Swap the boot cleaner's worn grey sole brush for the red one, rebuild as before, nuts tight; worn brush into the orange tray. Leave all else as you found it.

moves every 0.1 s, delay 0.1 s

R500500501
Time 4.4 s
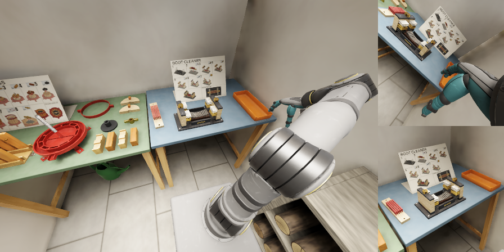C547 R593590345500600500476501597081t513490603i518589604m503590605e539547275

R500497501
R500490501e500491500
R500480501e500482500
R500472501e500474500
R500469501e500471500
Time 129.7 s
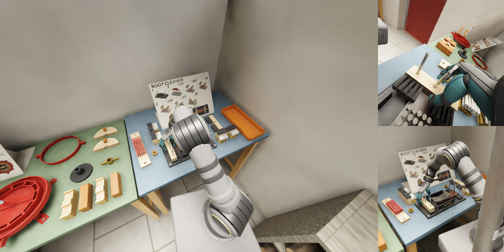C547 R473649348509598481410500457041t513512604i520566605m505566605e502566304

Rt500504500i500496500m500495500
Ri500496500m500495500
Rt500504500i500496500m500495500
Rt500504500i500496500m501500500
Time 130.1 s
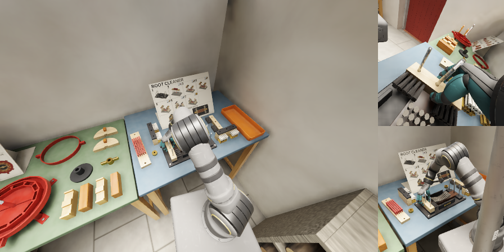C547 R473652347509598481410500457029t513518604i520560605m505559605e501567304

Rt500499500i500496500m500501500
Rt500505499i499499500m500497499
Rt501516496i499494498m499491497
Rt502526492i498490497m499487496
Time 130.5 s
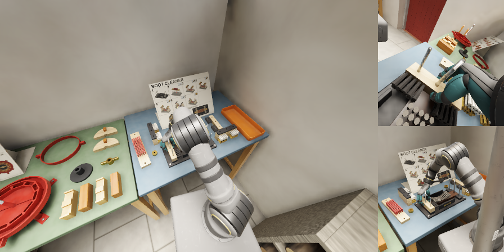C547 R473652348509598481410500457027t513518604i520558605m505558605e501567304

Rt503526491i498488496m499487495
R501499500t503526491i498488497m500487495
R501493500e498499497
R501486500
R500475500i499487496
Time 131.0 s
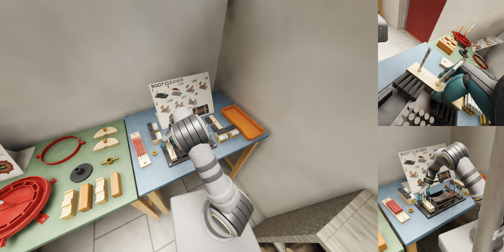C547 R473651347509598481410500457024t513520604i519557605m506557605e501566304

R501466501
R501460501
R501456500
R501454500
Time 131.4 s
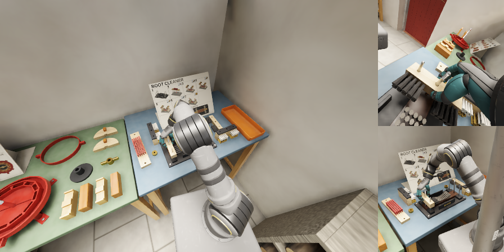C547 R473641348509598481410500457024t513520604i520557605m506557605e503563301

R501453500
R501455500
R501459500
R501471500
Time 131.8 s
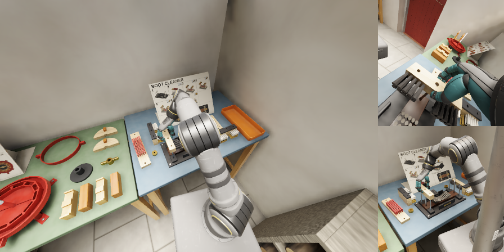C547 R473629348509598481410500457024t513520604i520557605m506557605e506559298

R501483500
hold
hold
hold
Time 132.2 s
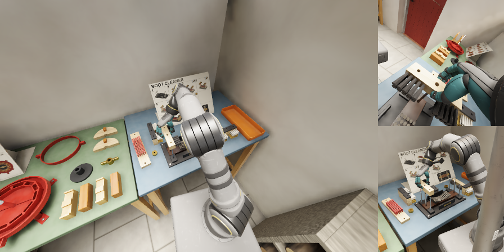C547 R473622347509598481410500457024t513520604i520557605m506557605e508558296

hold
R501492508500504500500
R502487516500511500500e499502502
R504487528500527499500e501500501
R506494537499542499500e503498498
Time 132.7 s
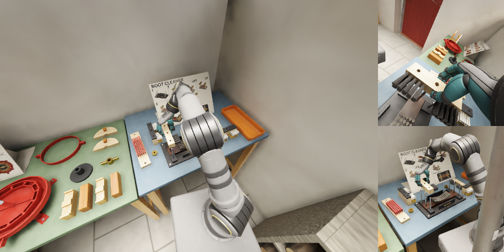C547 R473620350508598480407500463024t513520604i520557605m506557605e508558297

R508501545499554499500e505496497
R510505550499559500500e504496496
R510508553499562500500e501497495
R510509554499563500500
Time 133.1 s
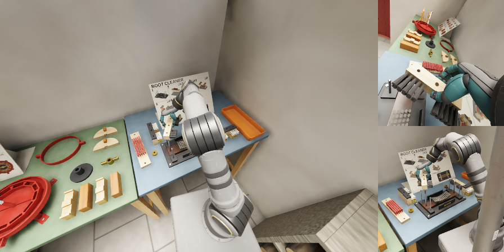C547 R475620363498597478401502516024t513520604i520557605m506557605e509558297

R510512552499563500500
R509515549499561500500
R508523542499553500500
R507531535500542500500
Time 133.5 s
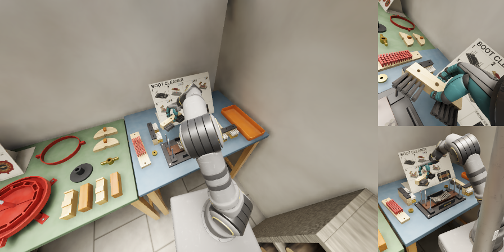C547 R477624379485597481431503572024t513520604i520557605m506557605e508557295

R505543525501527500500e482515510
R504553516501515500500e484518516
R502560509e487520519
R502563504e490520521
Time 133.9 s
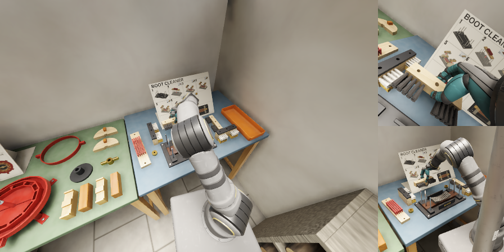C547 R478637387480597487455503589024t513520604i520557605m506557605e503561297

R502558501
R502549500
R501537500
R501525500
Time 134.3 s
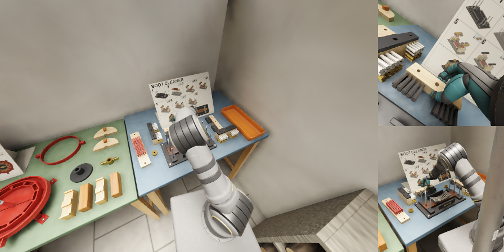C547 R478654387480597487456503590024t513520604i520557605m506557605e500567304

R501514500
hold
hold
hold
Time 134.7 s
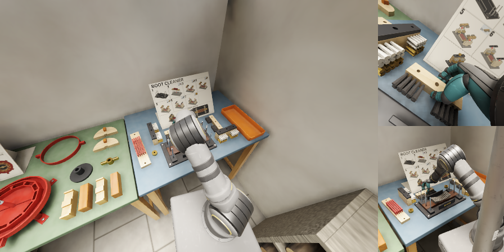C547 R478659387480597487456503590024t513520604i520557605m506557605e499569306

hold
Rt501513497i499494499m499493498
Rt500501500i500500501m500499500
Rt500499500i500501500m500501500
Rt500499500i500501500m500502500
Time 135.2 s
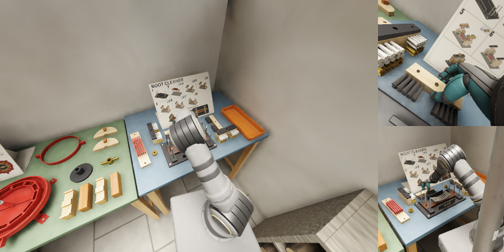C547 R478659387480597488456502590026t513519604i520558606m506558605e499569306

Rt500499500i500502500m500502500
R500500500t500498500i500503500m500503500
Rt500492500i500509500m500508500
Ri500507500
Rt500495500
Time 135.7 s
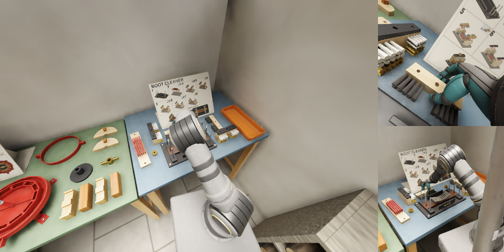C547 R478659387480597487456503590039t513513605i520565606m506564605e499569306

Rt500499500
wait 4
R501493500i500501500
R501482500
R501469499
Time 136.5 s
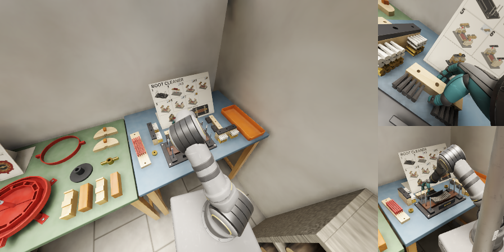C547 R478659387480597487456503590044t512511605i520567606m506567605e499569306

R503458497
R508452490501500499500t500495500i500505500m500505500
R515452480502500496500t500489500i500511500m500511500e513471466
R525459466504500493500e521465455
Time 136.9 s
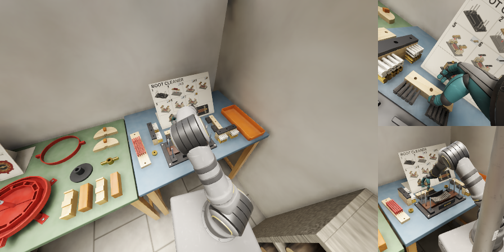C547 R479648386480597488456502590046t512510605i520569606m506569605e502564301

R535469452505500490500e534462446
R538481448506500489500e544464447
R534492452505500490500
R528500460504500491500
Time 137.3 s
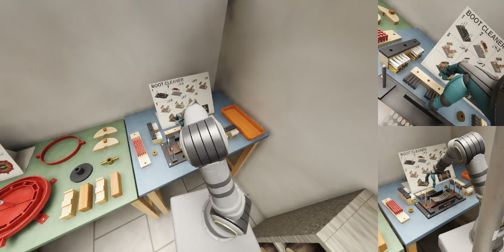C547 R488636375488599494457501590065t512500605i520578606m506578605e510553287

R525504466503500492500
R521512471503500493500
R517523475
R512532482
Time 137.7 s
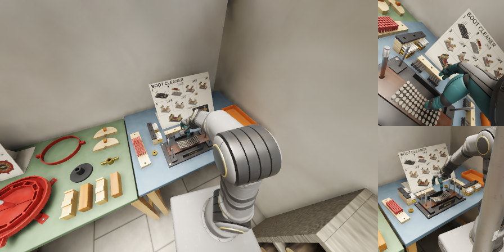C547 R496637363497600499457500590066t512500605i520578606m506578605e525548277

R508535489500500498500
R506536495
R504532498
R503526500
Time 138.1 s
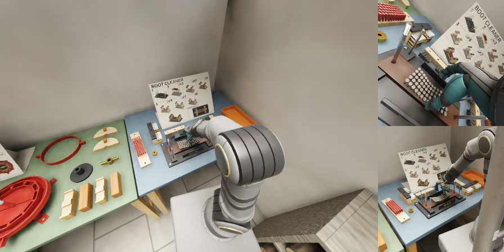C547 R499646359500600500457500590066t512500605i520578606m506578605e523548279

R502520500
R501517501i500501500m499500500
R500515501t500504500i500496500m499495500
R500514501i500496500m500495500
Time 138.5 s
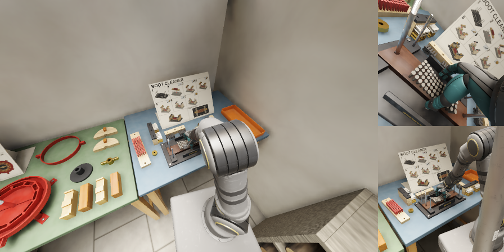C547 R500654358500600499457501590066t512500605i520579606m506578605e517550283

R500511501t500504500m500495500
Rt500504500i500496500m500495500
Rt500504500m500495500
Rt500504500i500496500m500500499
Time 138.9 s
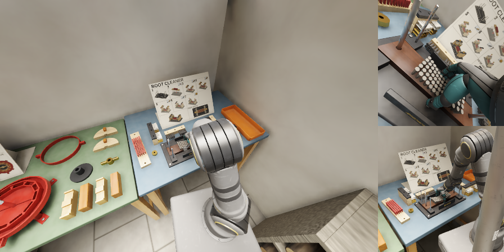C547 R499658359500600499457501590056t513504605i520574606m505573605e513552285

R501500500t500501500i500496500m500501500
Rt500499500i500496500
Rt500507500i500498500m500496500
Rt501519498i499493499m500490498
Rt502530495i499487499m500486497
Rt502530494i499486498m500485497
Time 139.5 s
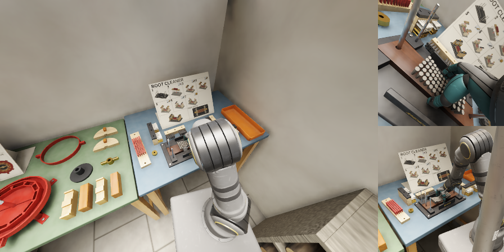C547 R500658358500600499457501590050t513508605i520570605m505571605e512552285

Rt502531493i499484498m499483497
R500496500
R500491500
R500486500m500484496
R500483500
R501481501
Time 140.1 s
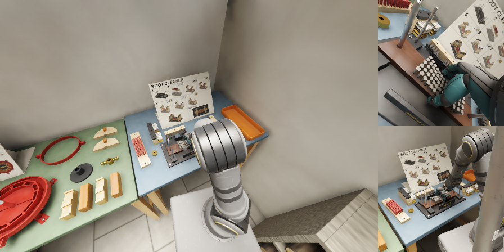C547 R500657358500600499457501590049t513509605i520570605m505570605e515551284

R501481501
R501481501
R500482501
R500483501
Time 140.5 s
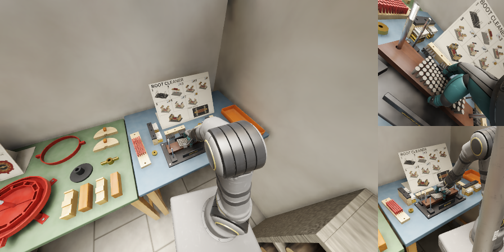C547 R500651358500600499457500590049t513509605i520570605m506570605e521549281

R500485500
R501486500
R501487500
R500487500
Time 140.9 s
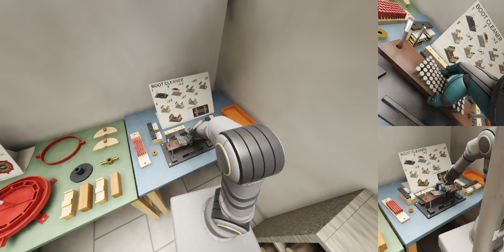C547 R499646358500600500457500590049t513509605i520570605m506570605e525548278

R500488501
R500487501
R501487501
R501487501
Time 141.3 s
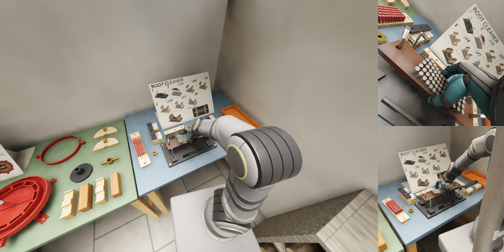C547 R499642358500600500457500590049t513509605i520570605m506570605e530547277

R501487500
R500487500
R500487500
R500487501
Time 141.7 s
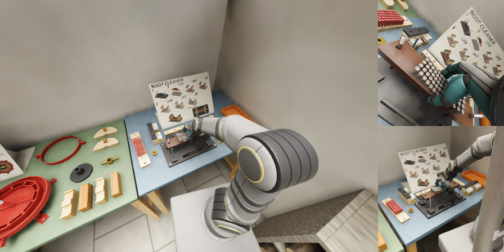C547 R499638358500600500457500590049t513509605i520570605m506570605e535547275

R500486501
R500489501
R500492500
R500496500
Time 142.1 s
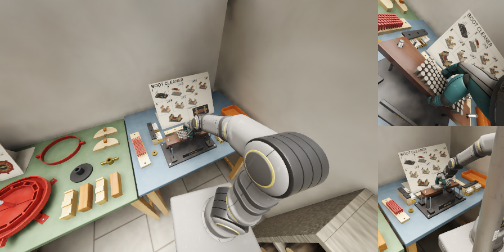C547 R499635359500600500457500590049t512509605i520570605m506570605e537547273

hold
hold
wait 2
R500502501
R500504501
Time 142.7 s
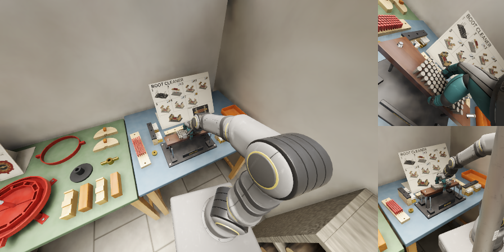C547 R500634358500600500457500590049t512509605i520570605m506570605e537547273

R500507501500499499500
R501508502
R501508502
R501508502500500499500
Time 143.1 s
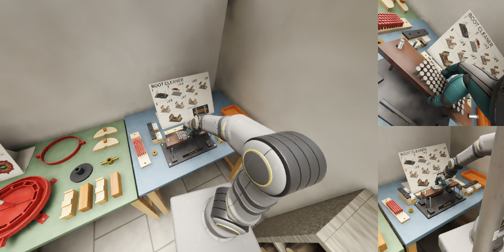C547 R499635359501600500457501590049t512509605i520570605m506570605e536547274

hold
Rt503531493i498484498
hold
hold
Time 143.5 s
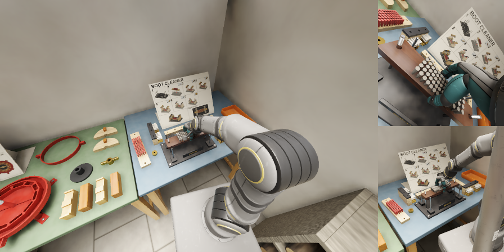C547 R500637359501600500457501590049t513509605i520570605m506570605e534547275

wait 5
R500500501
hold
hold
R500500500
hold
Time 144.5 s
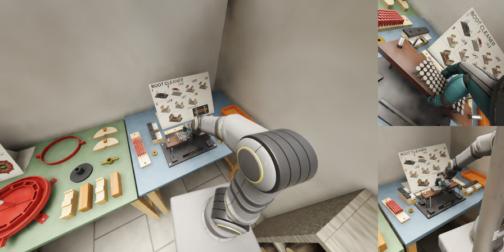C547 R499638359501600500457501590049t513509605i520570605m506570605e534547275

hold
hold
R500501500
R500502500
hold
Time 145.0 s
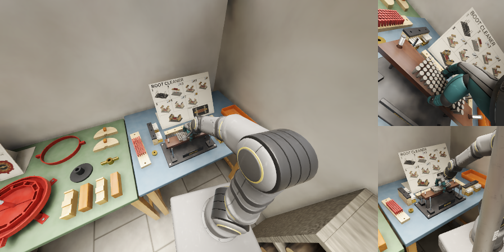C547 R499638359501600500457501590049t513509605i520570605m506570605e534547275

R501501500
hold
hold
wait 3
R500495501
